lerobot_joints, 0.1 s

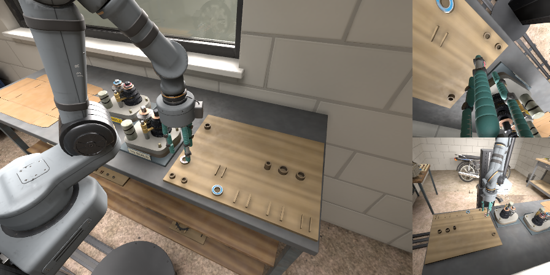R joints 16 20 6 142 -9 38 51, 383 -167 67, -1 1 -100, -99 13 1, 59. Torso joints 722. Base. Camera 26 -444 557, 63 33 -70, 43 -90 -4
{"j1.pos": 16.0, "j2.pos": 20.0, "j3.pos": 5.7, "j4.pos": 142.2, "j5.pos": -9.5, "j6.pos": 38.5, "j7.pos": 51.3, "grip.pos": 46, "t1.pos": 721.6, "forward.pos": 0.0, "left.pos": 0.0, "turn_left.pos": 0.0}

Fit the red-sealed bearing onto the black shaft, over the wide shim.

{"j1.pos": 15.8, "j2.pos": 20.6, "j3.pos": 7.5, "j4.pos": 143.5, "j5.pos": -8.7, "j6.pos": 34.3, "j7.pos": 52.3, "grip.pos": 46, "t1.pos": 721.7, "forward.pos": 0.0, "left.pos": 0.2, "turn_left.pos": 0.0}
